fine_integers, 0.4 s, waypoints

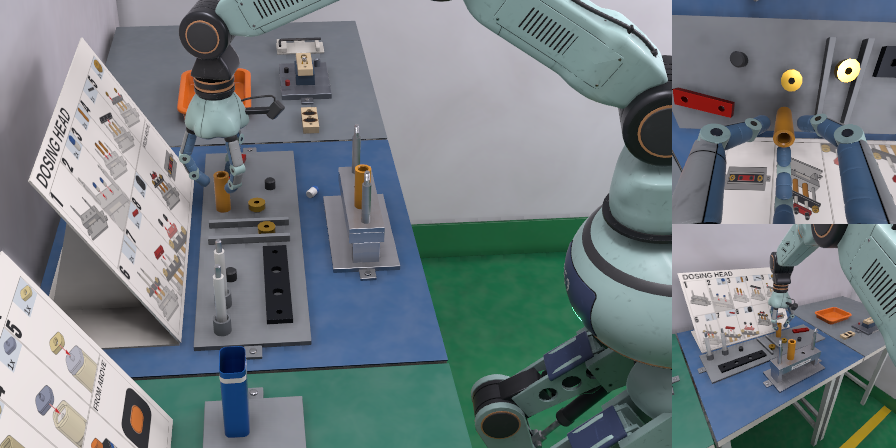R 590 -130 60, 0 -1 -100, 43 90 -1, 36, tips 0 -26 146, 22 13 147, -22 13 146. Camera 457 1102 811, -3 -82 -56, -100 3 1
59013,-12970,5989,6899,30619,-107,3585,0,-2637,14645,2233,1295,14666,-2227,1262,14601

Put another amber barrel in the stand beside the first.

59025,-12980,6073,6765,30627,-110,2314,0,-1897,14647,1582,930,14676,-1679,949,14662
